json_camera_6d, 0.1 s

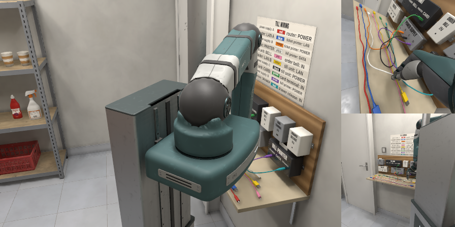R 297 219 1221, -3 87 49, 58 -38 72, 0, tips 15 41 126, 16 55 127, 6 44 72. Base. Camera 1664, -3 -91 -41
{"arm": {"position": [0.297, 0.219, 1.221], "rotation": [-0.817, -0.304, 0.490, 0.575, -0.381, 0.724], "gripper": 0.000, "thumb": [0.015, 0.041, 0.126], "index": [0.016, 0.055, 0.127], "middle": [0.006, 0.044, 0.072]}, "base": [0.000, 0.000, 0.000]}

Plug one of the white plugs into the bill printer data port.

{"arm": {"position": [0.289, 0.216, 1.221], "rotation": [-0.740, -0.439, 0.509, 0.666, -0.375, 0.645], "gripper": 0.000, "thumb": [0.016, 0.058, 0.120], "index": [0.018, 0.040, 0.122], "middle": [0.006, 0.044, 0.069]}, "base": [0.000, 0.000, 0.000]}
